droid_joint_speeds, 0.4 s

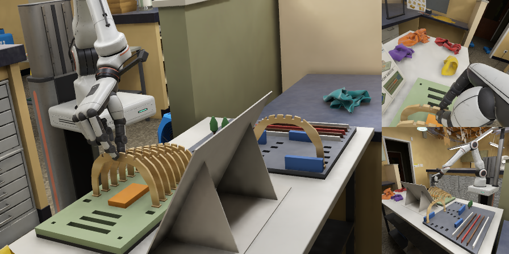R joints 29 17 115 -73 28 112, 587 -363 163, 34 -1 -94, 6 -100 3, 0, tips 22 54 176, 24 77 178, 9 64 89, -14 61 79, -31 59 72. Torso joints 484. Base. Camera 1502 -1082 575, -64 70 -31, 76 65 -10

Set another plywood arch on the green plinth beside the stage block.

[0.00, 0.00, 0.00, 0.00, 0.00, 0.00, 1.00, 0.000, -0.007, 0.001, -0.001, 0.010, 0.001, 0.000, 0.000, 0.003, 0.000, 0.000, 0.000, 0.000, 0.000, 0.000, 0.000, 0.000, 0.000, 0.000]
